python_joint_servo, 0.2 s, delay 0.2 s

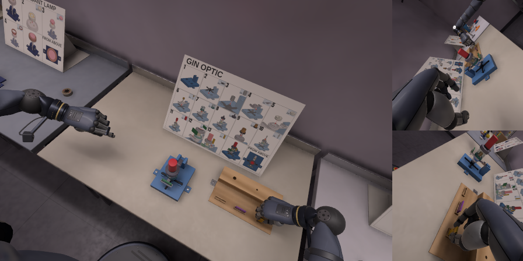R joints 32 39 -23 77 -98 92 97, 509 -289 919, 0 0 -100, -8 100 0, 3, tips 15 35 125, 15 61 126, 6 44 74, -10 40 66, -22 39 60. L joints 77 95 -104 112 159 -38 -116, 409 325 1032, 37 -31 -87, -21 89 -41, 28, tips 15 -17 124, 15 -77 125, 6 -43 74, -9 -40 66, -21 -39 60. Torso joints 804. Camera 216 -89 1647, 53 22 -82, 53 -84 12
right.servo_j([0.558, 0.682, -0.408, 1.338, -1.713, 1.614, 1.698])
right.gripper.move(0.003)
right.move_thumb(0.015, 0.035, 0.125)
right.move_index(0.015, 0.061, 0.126)
right.move_middle(0.006, 0.044, 0.074)
right.move_ring(-0.010, 0.040, 0.066)
right.move_little(-0.022, 0.039, 0.060)
left.servo_j([1.341, 1.662, -1.819, 1.955, 2.767, -0.668, -2.017])
left.gripper.move(0.028)
left.move_thumb(0.015, -0.017, 0.124)
left.move_index(0.015, -0.077, 0.125)
left.move_middle(0.006, -0.043, 0.074)
left.move_ring(-0.009, -0.040, 0.066)
left.move_little(-0.021, -0.039, 0.060)
torso.move(0.804)

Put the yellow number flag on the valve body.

right.servo_j([0.573, 0.693, -0.404, 1.368, -1.700, 1.635, 1.731])
right.gripper.move(0.000)
right.move_thumb(0.016, 0.039, 0.124)
right.move_index(0.016, 0.057, 0.124)
right.move_middle(0.006, 0.044, 0.071)
right.move_ring(-0.010, 0.040, 0.063)
right.move_little(-0.021, 0.040, 0.058)
left.servo_j([1.341, 1.662, -1.819, 1.955, 2.768, -0.668, -2.018])
left.move_middle(0.006, -0.044, 0.074)
left.move_ring(-0.009, -0.041, 0.066)
